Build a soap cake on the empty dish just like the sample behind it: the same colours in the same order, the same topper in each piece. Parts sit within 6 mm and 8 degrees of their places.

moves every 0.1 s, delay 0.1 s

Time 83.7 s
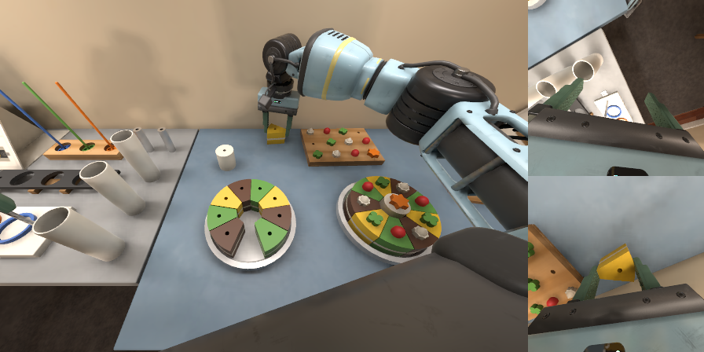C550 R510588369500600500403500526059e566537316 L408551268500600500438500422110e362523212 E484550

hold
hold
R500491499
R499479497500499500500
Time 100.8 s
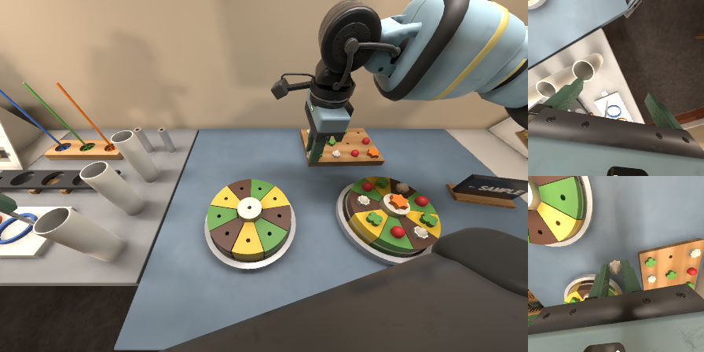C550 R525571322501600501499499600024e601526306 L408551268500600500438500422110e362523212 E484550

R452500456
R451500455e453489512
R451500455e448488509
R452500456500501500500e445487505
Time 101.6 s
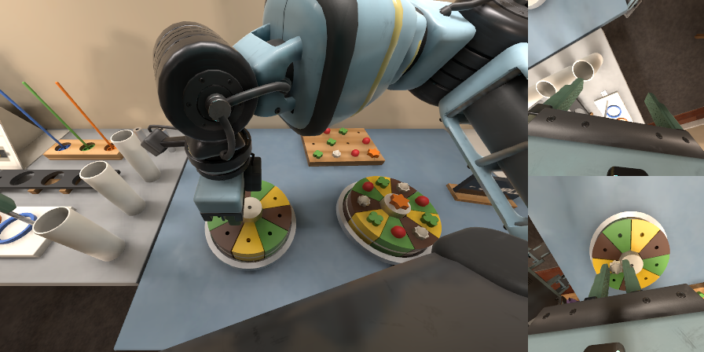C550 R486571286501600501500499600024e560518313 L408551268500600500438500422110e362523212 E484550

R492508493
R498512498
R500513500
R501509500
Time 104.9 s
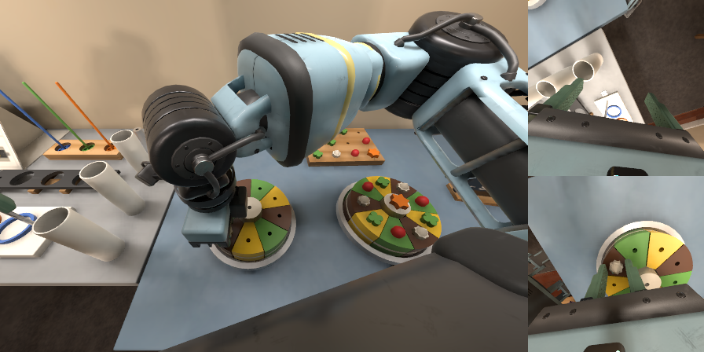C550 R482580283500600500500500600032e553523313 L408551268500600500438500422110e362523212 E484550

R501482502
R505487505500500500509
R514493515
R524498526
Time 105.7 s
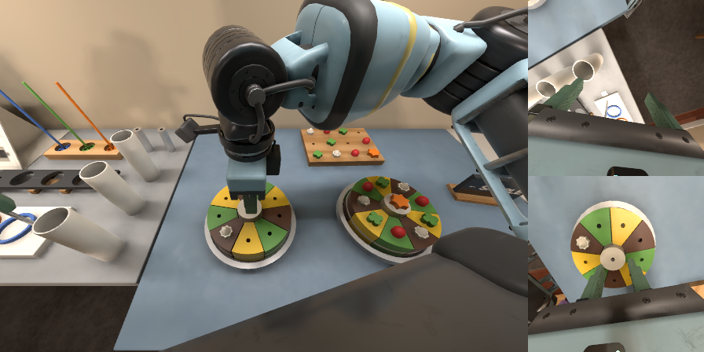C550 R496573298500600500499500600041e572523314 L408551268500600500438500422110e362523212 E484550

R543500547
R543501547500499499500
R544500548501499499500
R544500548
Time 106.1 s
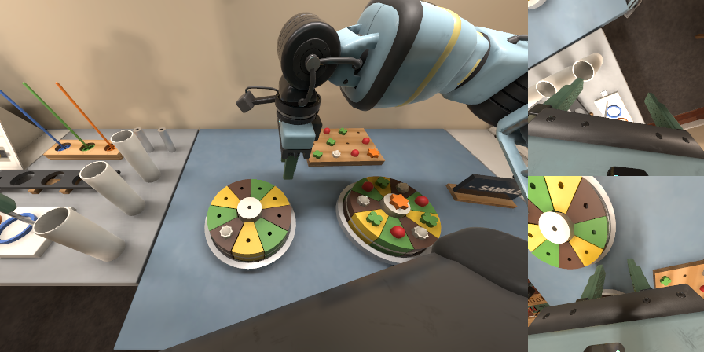C550 R515573318500600499499501600041e591526310 L408551268500600500438500422110e362523212 E484550

R543500547
R543500547e519502491
R543500547
R542503546501499499500
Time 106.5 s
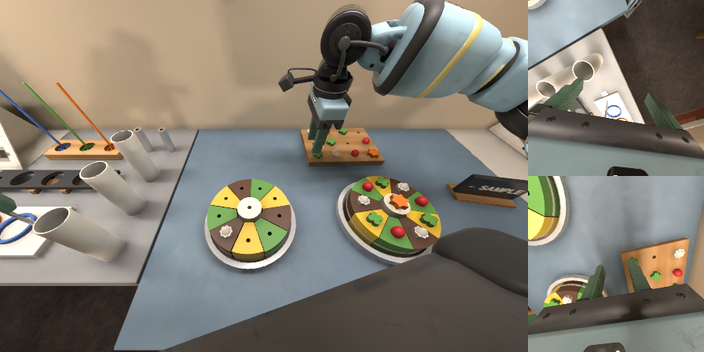C550 R534573338500600499498501600041e602529306 L408551268500600500438500422110e362523212 E484550

R538512542
R532519535
R520521522
R510517511
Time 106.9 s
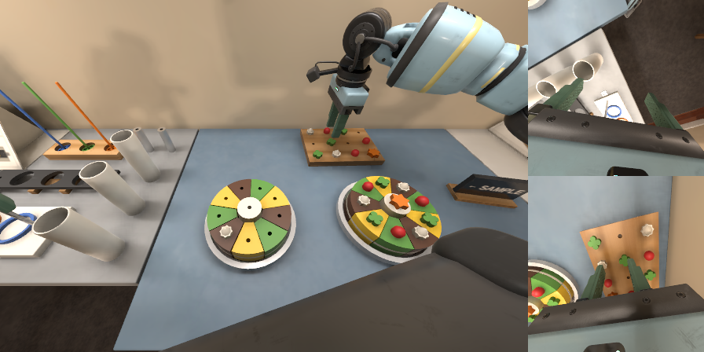C550 R550577356500600499498501600041e606532304 L408551268500600500438500422110e362523212 E484550

R503509504
hold
hold
hold
hold
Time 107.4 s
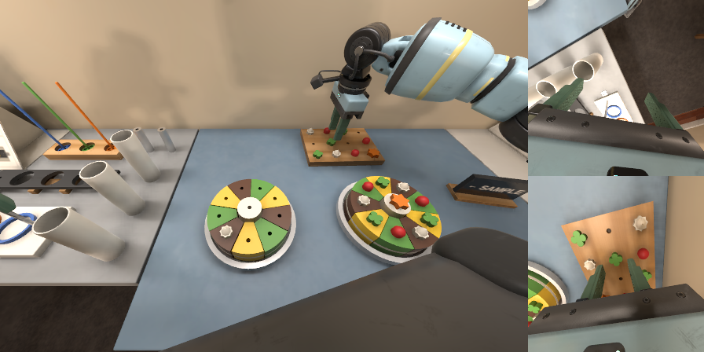C550 R553582359501600500498500600041e606534304 L408551268500600500438500422110e362523212 E484550

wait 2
R499505500
R499511500
R500515500
R501515500
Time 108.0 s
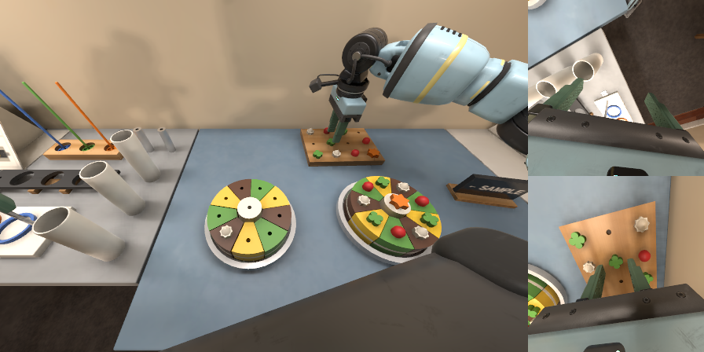C550 R553584359501600500498500600041e606535304 L408551268500600500438500422110e362523212 E484550

R500513499
R500510499500500500482
R500506500
R500503500
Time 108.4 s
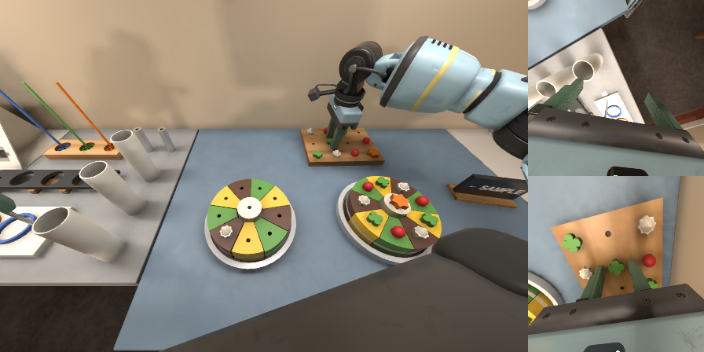C550 R553589359501600500498500600034e607537304 L408551268500600500438500422110e362523212 E484550

hold
hold
R500501500500500500495
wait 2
R499490500e500491499
R498477498e501487498
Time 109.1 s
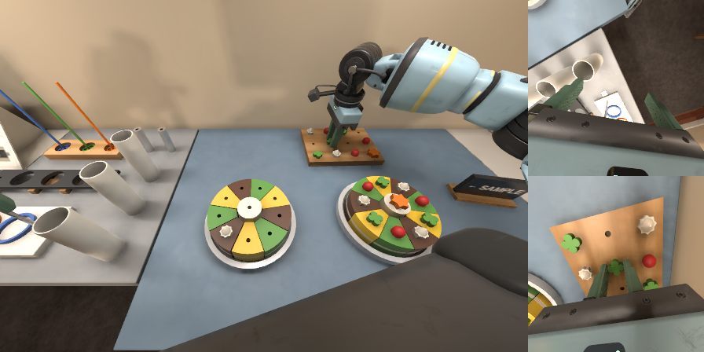C550 R553590359501600500498500600027e607538304 L408551268500600500438500422110e362523212 E484550

R491460489
R482454477
R471461464500501501500
R465478453
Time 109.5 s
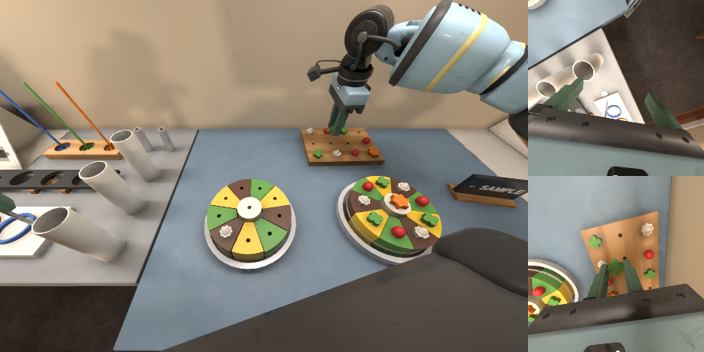C550 R547573352500600501498499600027e606531304 L408551268500600500438500422110e362523212 E484550

R461490448
R459497447e488491505
R459501446
R459501446
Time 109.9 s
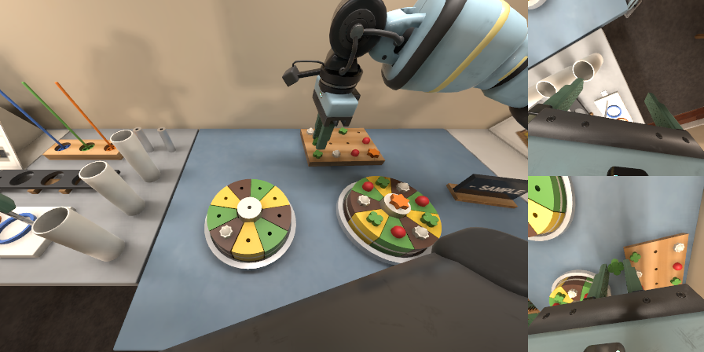C550 R531569330500600501498499600027e603527305 L408551268500600500438500422110e362523212 E484550

R459500445
R459500446e467489511
R459500445498501501500e462487510
R459500446e456487509
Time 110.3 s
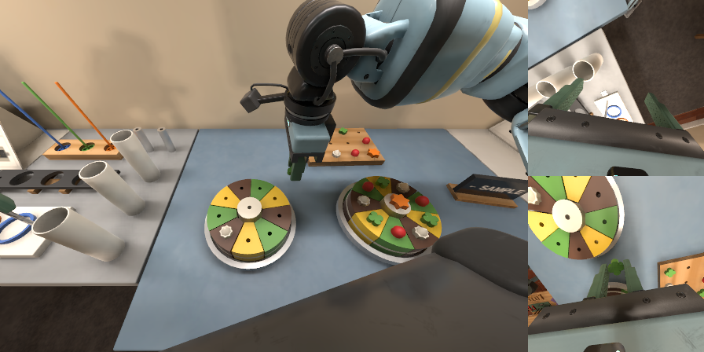C550 R513569307500600501499499600027e591523309 L408551268500600500438500422110e362523212 E484550

R460500447e451487507
R462500449e448488504
R469500459e456488500
R478502471e467494499
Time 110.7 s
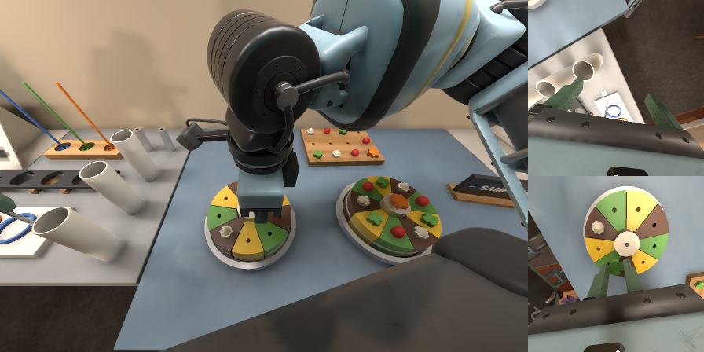C550 R497569285500600500499500600027e571518312 L408551268500600500438500422110e362523212 E484550

R488506484e482500500
R496510494
R500514500
R500515501
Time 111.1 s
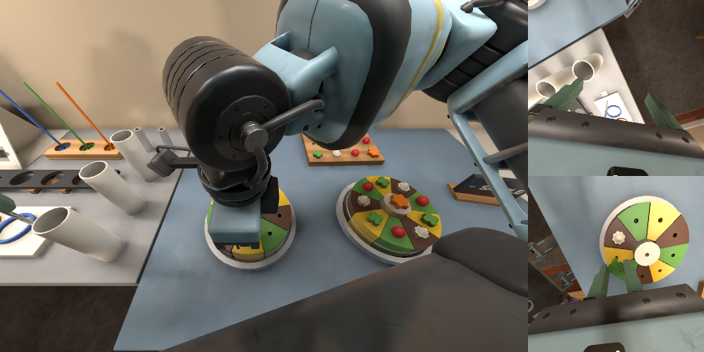C550 R493572279500600500499500600027e562516312 L408551268500600500438500422110e362523212 E484550

R500510500
hold
hold
hold
hold
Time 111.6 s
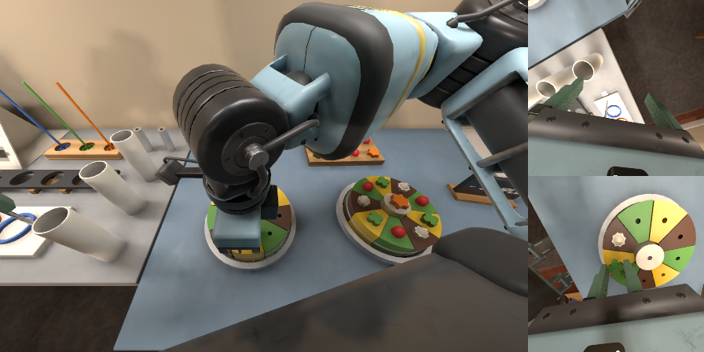C550 R493575280500600500499500600027e562519313 L408551268500600500438500422110e362523212 E484550

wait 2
R500502500
R500504501
R500506500500499499500
R500506500
R500506500
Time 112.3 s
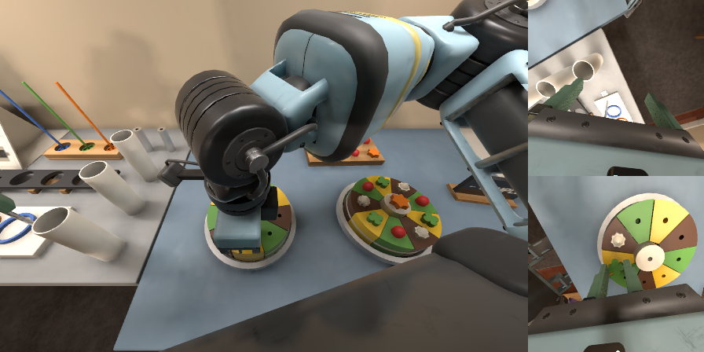C550 R493577280500600500499500600027e561520313 L408551268500600500438500422110e362523212 E484550

R500505500
R500505500
R500506500
R500505500
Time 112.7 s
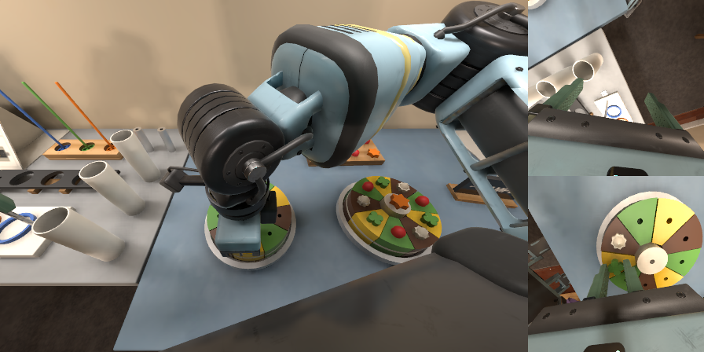C550 R493579280500600500499500600027e561521314 L408551268500600500438500422110e362523212 E484550

R500503500
hold
hold
R500501500500500500510
R500501500500500500508
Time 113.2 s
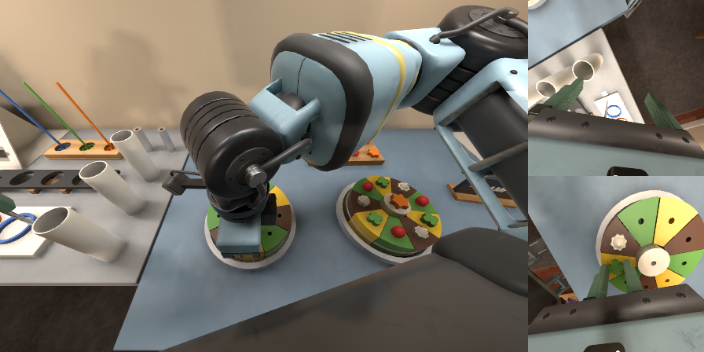C550 R493581280500600500499500600027e561522314 L408551268500600500438500422110e362523212 E484550

hold
hold
R500496500
R500486500
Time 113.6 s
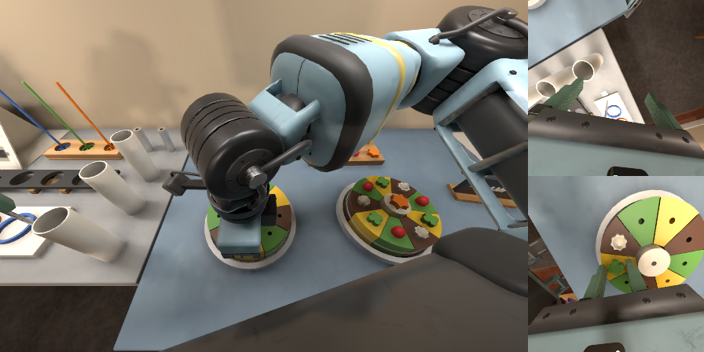C550 R493581280501600500499500600035e561522314 L408551268500600500438500422110e362523212 E484550

R500479500
R501482501
R505488505
R514495513500499500500
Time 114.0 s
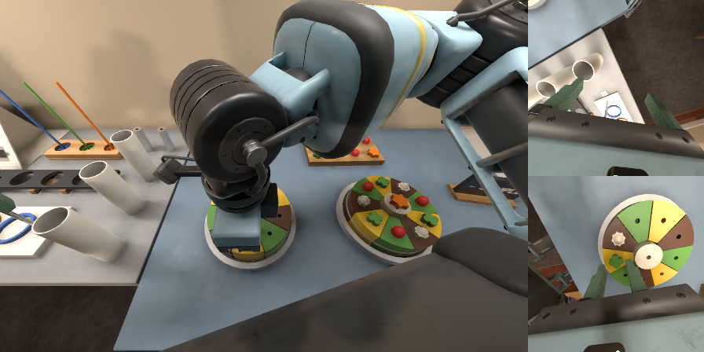C550 R493574280500600500499500600035e562518313 L408551268500600500438500422110e362523212 E484550

R526498524500497500500e537504500
R539500535500496500500e553507497
R548500543500495500500
R551501545500494500500
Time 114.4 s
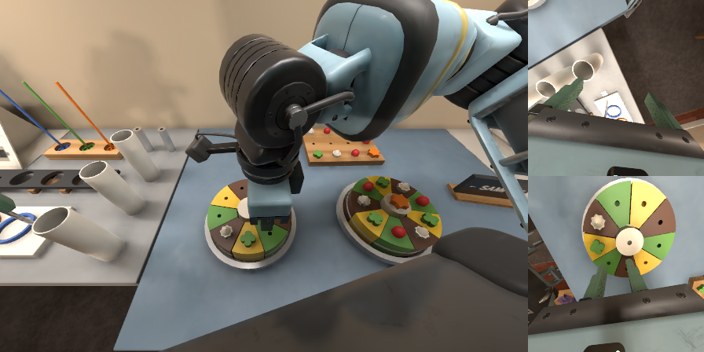C550 R503573289500600500495500600035e576520313 L408551268500600500438500422110e362523212 E484550

R551501545500494500500
R551500546501495500500
R551500547501495500500e546510478
R550500546501494499500e538509479
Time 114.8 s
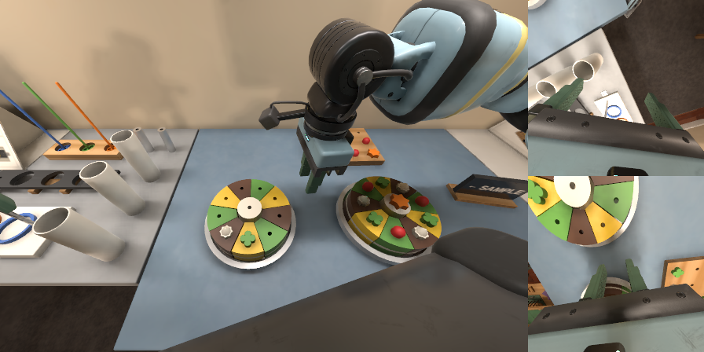C550 R525573309499600500487500599035e602527306 L408551268500600500438500422110e362523212 E484550

R551500546501494499500e531508480
R551501546500495499500e526508482
R551505546500495499500e522509484
R549516544501495500500e517511487
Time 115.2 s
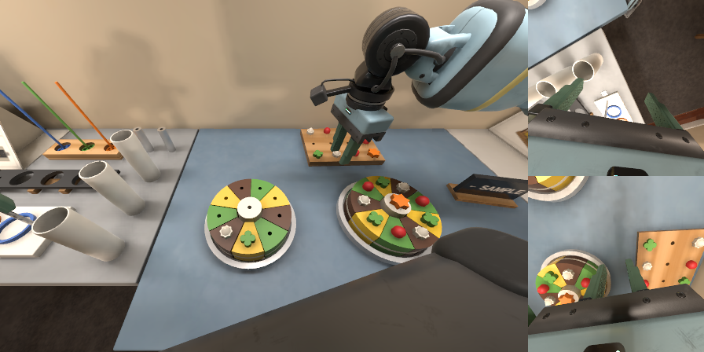C550 R547573328500600500479500598035e616531297 L408551268500600500438500422110e362523212 E484550

R543523538501495500500e512511491
R530520528501496499500
R517512517
R506505507
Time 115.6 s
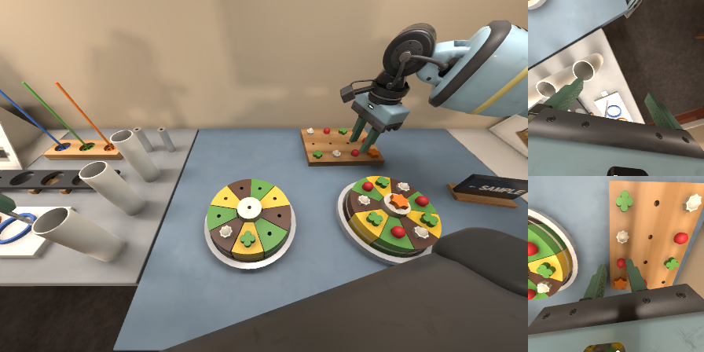C550 R565580343500600499473500596035e621535293 L408551268500600500438500422110e362523212 E484550

R501501502
hold
hold
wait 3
R499506500
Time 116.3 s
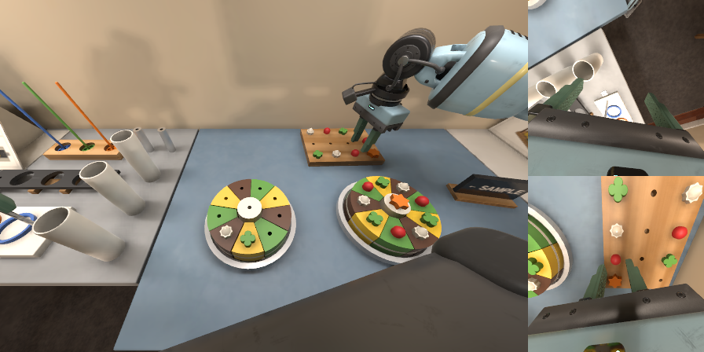C550 R567582345500600500472500596035e622536293 L408551268500600500438500422110e362523212 E484550

R499512500
R500515499
R500515499
R500513500
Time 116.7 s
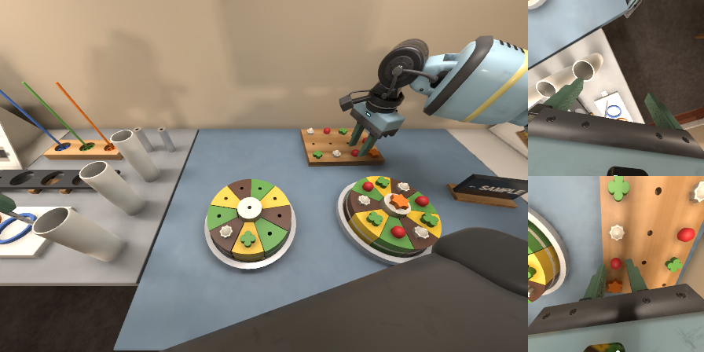C550 R567586345500600500472500596035e622537293 L408551268500600500438500422110e362523212 E484550

R500510500500500500481
R501506500
hold
hold
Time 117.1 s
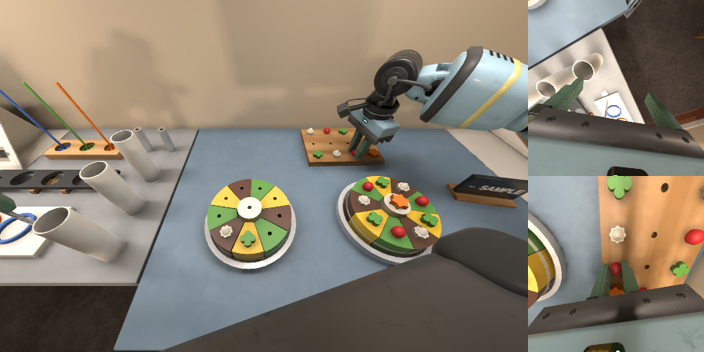C550 R567590345500600500472500596020e622539292 L408551268500600500438500422110e362523212 E484550

R500501500
R500501500500500500495
hold
R500500500
R500491500
R498479499
R491464492
R482457483e495483502
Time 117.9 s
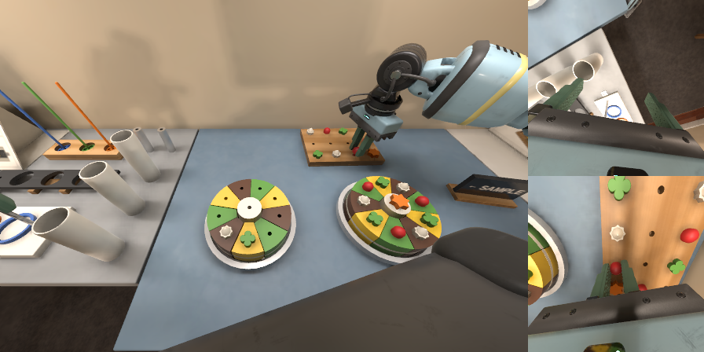C550 R566586345500600500472500596020e622538292 L408551268500600500438500422110e362523212 E484550

R470464472e492482505
R461478462
R456490457499500500500
R455496456499500501500
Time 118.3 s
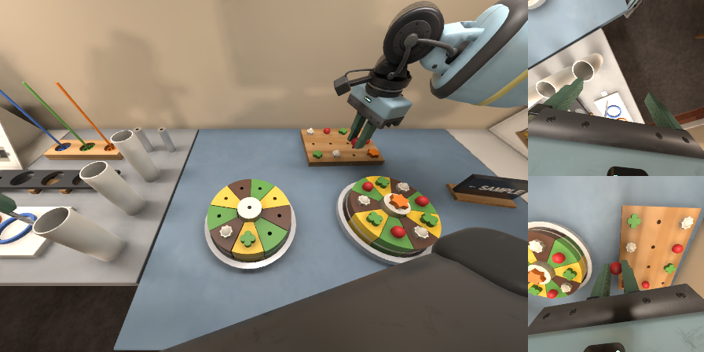C550 R555571334501600501472499596020e619531295 L408551268500600500438500422110e362523212 E484550

R454500455
R454501455e474490517
R454501455e469486518
R454500454
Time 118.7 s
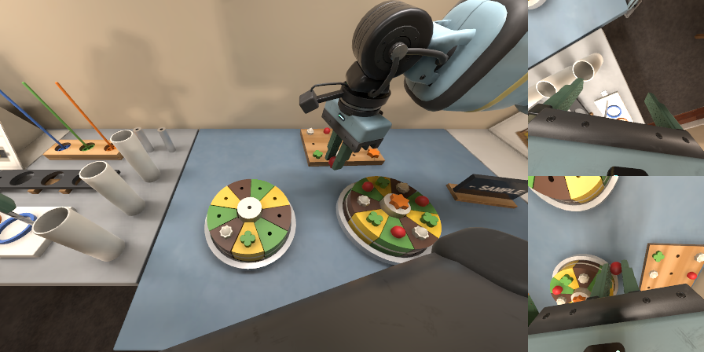C550 R536571315500600501472499596020e610528301 L408551268500600500438500422110e362523212 E484550

R454500455499500501500
R454501455
R456507458e449489515
R460513461499500500500
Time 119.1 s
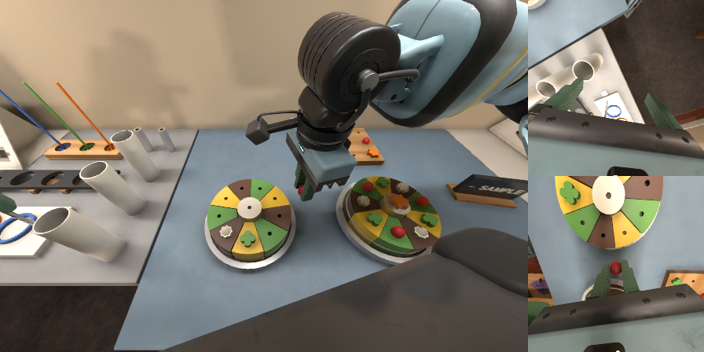C550 R516571296500600501472499596020e591523309 L408551268500600500438500422110e362523212 E484550

R471513471
R482509482
R492504492
hold
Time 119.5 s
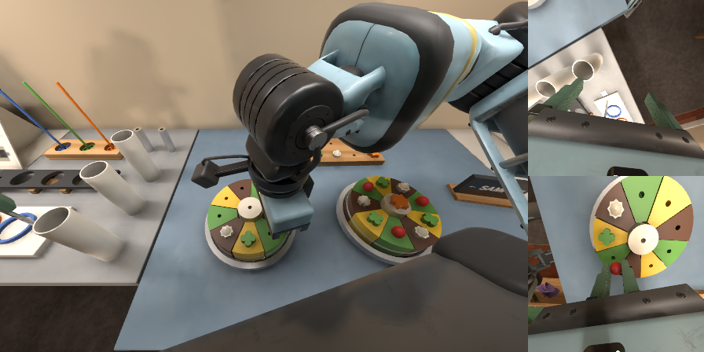C550 R503575284501600500472500596020e574521313 L408551268500600500438500422110e362523212 E484550

R500500500
hold
hold
R500500500
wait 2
R499501500
R499504499
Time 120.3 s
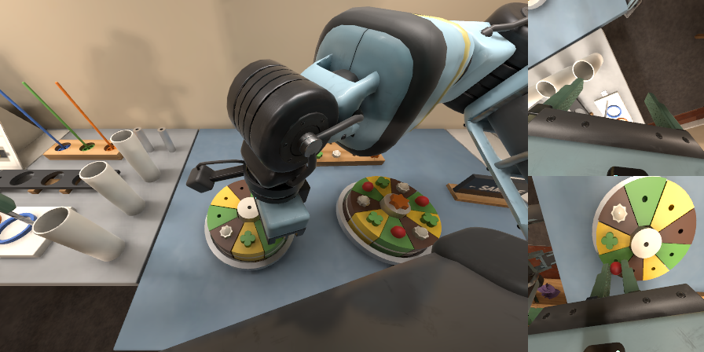C550 R503576283500600500472500596020e573521313 L408551268500600500438500422110e362523212 E484550

R499506499
R500506499
R500506500
R500506500
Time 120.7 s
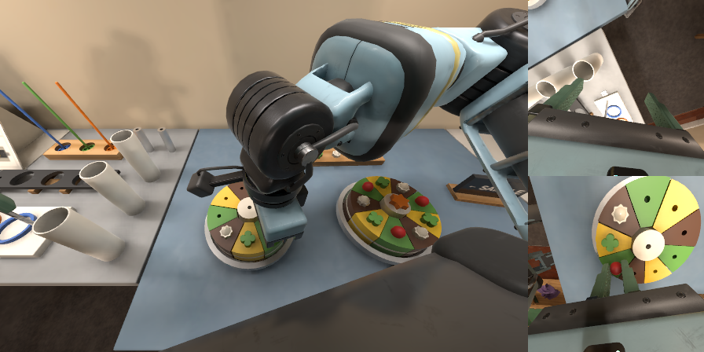C550 R502578283500600500472500596020e572522314 L408551268500600500438500422110e362523212 E484550

R500506500
R500506500
R500505500
hold
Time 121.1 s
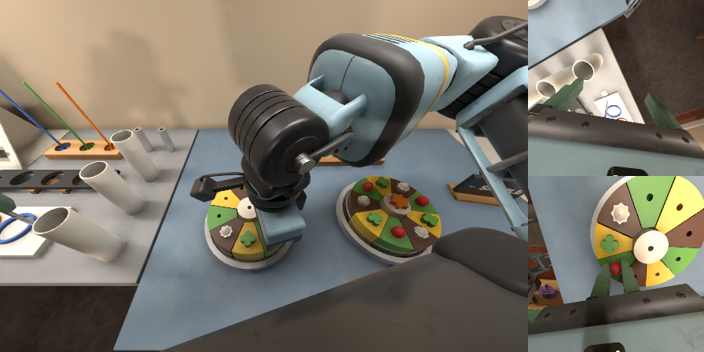C550 R502581283500600500472500596020e572524314 L408551268500600500438500422110e362523212 E484550

hold
R500500500
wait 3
R500500500500500500510
R500500500500500500508
hold
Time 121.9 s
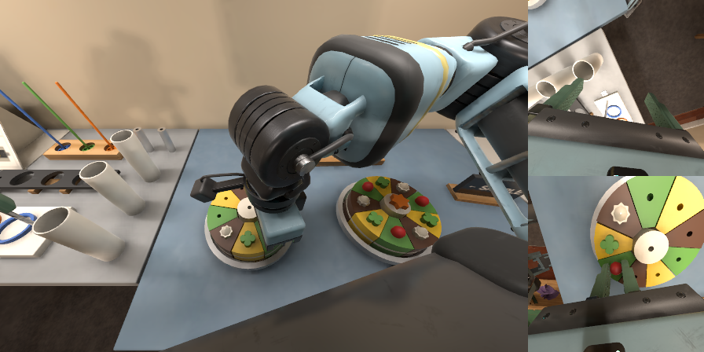C550 R502581283500600500472500596028e572524314 L408551268500600500438500422110e362523212 E484550

hold
R500498500
R500491500
R500483500
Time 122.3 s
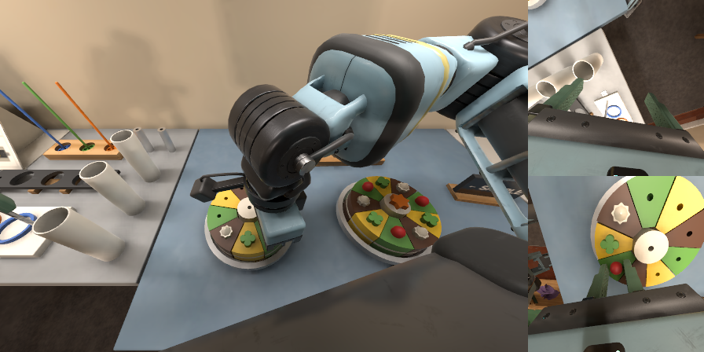C550 R502580283500600500472500596028e572524314 L408551268500600500438500422110e362523212 E484550

R500483500
R502487502500498500510
R508493511500494500500
R516498522500488500500
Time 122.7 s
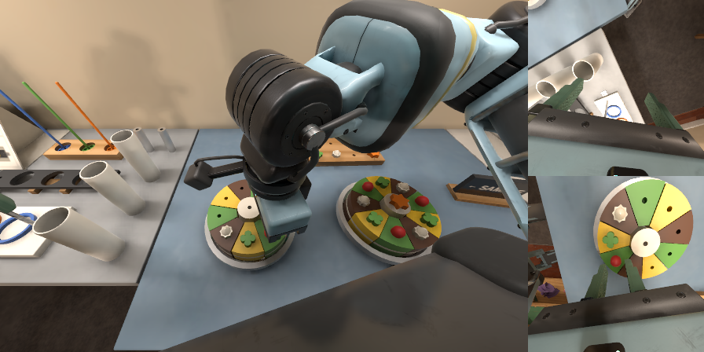C550 R503574283500600500470500595037e573521313 L408551268500600500438500422110e362523212 E484550

R528500535500480500500
R536500545500473500500e550514491
R541500550501470500500
R542501552501469500500
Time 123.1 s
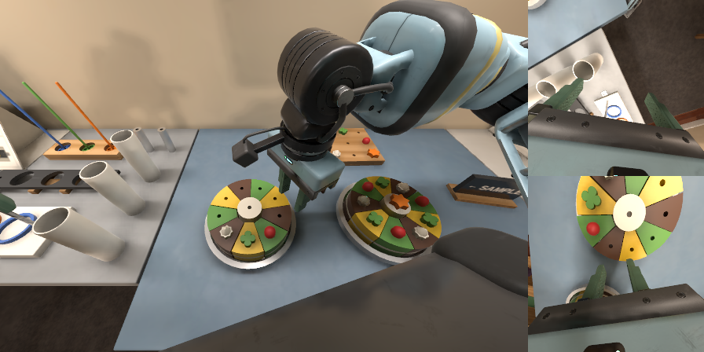C550 R515573299500600500442500581038e588526311 L408551268500600500438500422110e362523212 E484550

R542501552501468500500
R541501552501468500500
R541501552501468500500
R541503552501469499500e521506488
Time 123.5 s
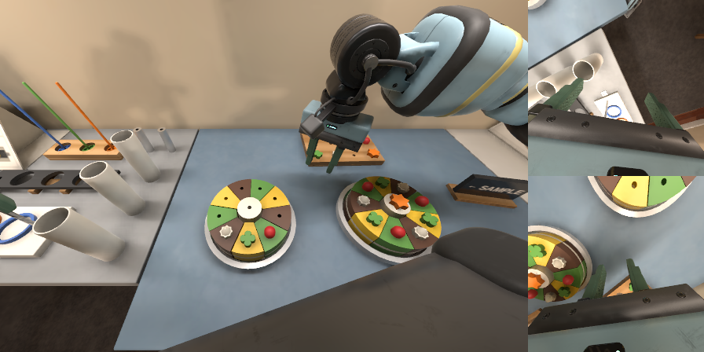C550 R533574321499600500412499547038e606533304 L408551268500600500438500422110e362523212 E484550

R540512550501469499500e516506490
R537520546501472499500
R528520535501479499500
R517513522501486500500
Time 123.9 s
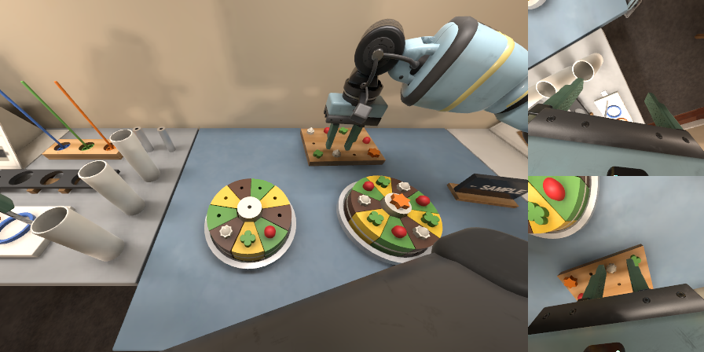C550 R550579341500600499400500507038e613536300 L408550268500600500438500422110e362523212 E484550

R506506510501493500500
R501502503
hold
hold
